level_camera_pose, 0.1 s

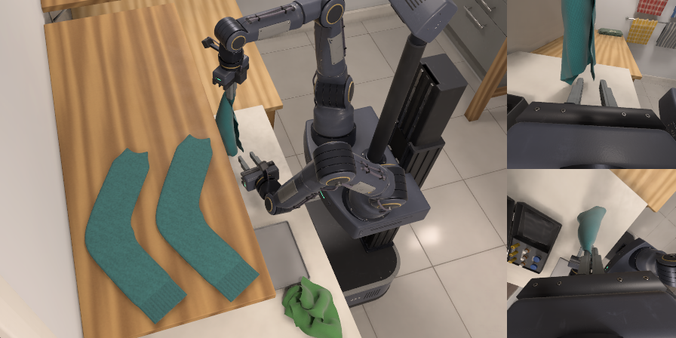R -30 1130 1056, 0 100 0, 58 0 81, 2. L 21 1357 990, -43 23 87, 90 0 44, 30. Base. Camera 1466, 3 82 57, 100 -3 0
R492783514500600500558500581002 L505839497457523587590500544030 B500500500

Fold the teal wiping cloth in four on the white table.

R492782514500600500558500581000 L504840502455521587589500546030
